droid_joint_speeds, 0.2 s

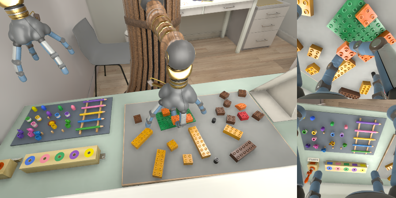R joints 35 43 -88 100 43 -99 -30, 586 -40 269, 0 0 -100, 0 100 0, 195, tips 0 -110 179, 109 0 179, 0 109 179, -109 0 179. L joints -71 12 116 94 -10 -89 2, 440 472 76, 1 0 -100, -68 -73 0, 25, tips 0 21 178, 116 0 177, 0 -23 178, -120 0 176. Torso joints 612. Base. Camera 807 642 595, -55 -45 -71, -56 82 -9

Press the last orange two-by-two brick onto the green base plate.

[0.00, 0.00, -0.01, -0.01, -0.01, 0.01, 0.00, 0.00, 0.000, 0.000, 0.000, 0.000, 0.000, 0.000, 0.000, 0.000, 0.000, 0.000, 0.000, 0.000, -0.09, 0.15, 0.10, -0.10, -0.14, 0.20, 0.09, 0.95, 0.000, 0.000, 0.000, 0.000, 0.000, 0.000, 0.000, 0.000, 0.000, 0.000, 0.000, 0.000, 0.006, 0.000, 0.000, 0.00]
